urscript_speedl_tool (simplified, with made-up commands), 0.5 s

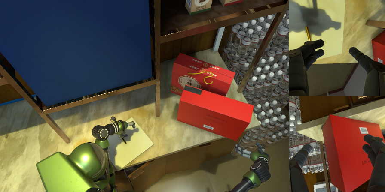R 519 1425 473, -22 62 75, -98 -13 -18, 112, tips 0 -65 145, 12 64 147, -12 64 147. L -166 1424 585, 34 91 22, 78 -41 48, 53, tips 0 35 145, 12 -35 147, -12 -35 147. Camera 1571, -4 86 50, 100 5 0

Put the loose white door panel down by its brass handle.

right: speedl(in_tool([0.000, 0.000, 0.000, 0.00, 0.00, 0.00]), a=5)
right: rq_move(29)
right: set_thumb([0.000, 0.000, 0.000])
right: set_index([0.000, 0.000, 0.000])
right: set_middle([0.000, 0.000, 0.000])
left: speedl(in_tool([-0.002, -0.112, 0.075, 0.09, 0.04, -0.10]), a=5)
left: rq_move(195)
left: set_thumb([0.000, -0.013, 0.000])
left: set_index([0.000, 0.012, 0.000])
left: set_middle([0.000, 0.015, 0.000])
